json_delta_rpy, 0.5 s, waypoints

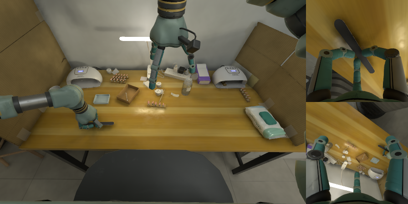R 439 -35 376, 0 0 -100, 0 100 0, 142, tips 0 -82 147, 71 41 147, -71 41 147. L 438 306 16, 1 -7 -100, 100 4 1, 18, tips 0 21 133, 12 -7 132, -14 -8 132. Camera 102 2 632, 63 0 -78, 1 -100 0

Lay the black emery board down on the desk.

{"right": {"position": {"x": 0.4, "y": 0.1, "z": -0.2}}, "left": {"position": {"x": -5.5, "y": 2.2, "z": -13.3}, "rotation": {"roll": 0.9, "pitch": 0.5, "yaw": -0.2}, "grip": 0.10, "thumb": {"thumb_x": 0.0, "thumb_y": -5.1, "thumb_z": -2.8}, "index": {"index_x": 0.1, "index_y": 3.2, "index_z": -1.1}, "middle": {"middle_x": 0.0, "middle_y": 3.2, "middle_z": -0.9}}}
